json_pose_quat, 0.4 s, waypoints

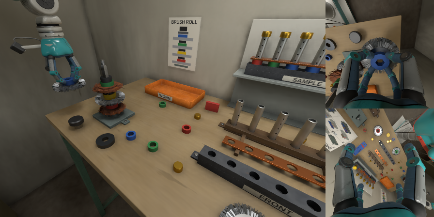R 354 -269 558, 0 0 -100, 0 100 0, 126, tips 0 -73 123, 72 0 123, 0 72 123, -72 0 123. L 417 546 138, 0 -1 -100, -44 90 -1, 35, tips 0 25 122, 25 0 121, 0 -23 122, -24 0 122. Base. Head 28 31. Camera 155 42 304, 75 40 -52, 47 -88 0
{"right": {"position": [0.354, -0.269, 0.558], "rotation": [0.001, 0.000, -1.000, 0.000], "gripper": 0.126, "thumb": [0.000, -0.073, 0.123], "index": [0.072, 0.000, 0.123], "middle": [0.000, 0.072, 0.123], "ring": [-0.072, 0.000, 0.123]}, "left": {"position": [0.417, 0.546, 0.138], "rotation": [0.004, 0.228, -0.974, 0.006], "gripper": 0.035, "thumb": [0.000, 0.025, 0.122], "index": [0.025, 0.000, 0.121], "middle": [0.000, -0.023, 0.122], "ring": [-0.024, 0.000, 0.122]}, "base": [0.000, 0.000, 0.000], "head": [0.486, 0.549]}

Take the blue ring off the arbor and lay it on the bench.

{"right": {"position": [0.355, -0.270, 0.559]}, "left": {"position": [0.412, 0.555, 0.043], "rotation": [0.000, 0.290, -0.957, 0.006], "gripper": 0.020, "thumb": [0.000, 0.014, 0.117], "index": [0.011, 0.000, 0.115], "middle": [0.000, -0.003, 0.113], "ring": [-0.009, 0.000, 0.115]}, "base": [0.000, 0.000, -0.001], "head": [0.483, 0.549]}
